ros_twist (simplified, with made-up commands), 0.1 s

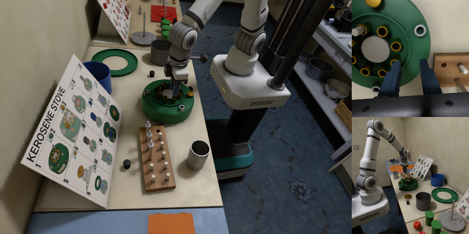R 465 224 158, 0 0 -100, -2 100 0, 26. Base. Camera 683 846 722, -25 -63 -73, -96 23 13

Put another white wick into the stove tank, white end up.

twist: {linear: {x: 0.034, y: 0.057, z: -0.009}, angular: {x: 0.00, y: 0.00, z: 1.45}}
gripper: {position: 0.026}
cmd_vel: {linear: {x: 0.000, y: 0.000}, angular: {z: 0.00}}
